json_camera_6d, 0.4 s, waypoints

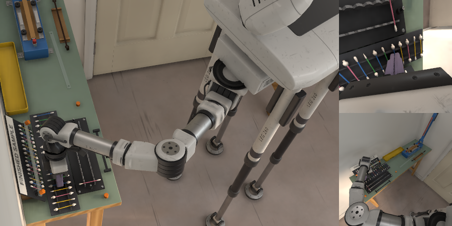R -358 225 1737, -4 79 62, 34 59 -73, 1. Camera 2441, 15 -54 -83
{"arm": {"position": [-0.358, 0.225, 1.737], "rotation": [0.941, -0.177, 0.288, 0.336, 0.592, -0.732], "gripper": 0.001}}

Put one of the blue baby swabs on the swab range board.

{"arm": {"position": [-0.352, 0.214, 1.721], "rotation": [0.941, -0.177, 0.288, 0.335, 0.593, -0.732], "gripper": 0.000}}
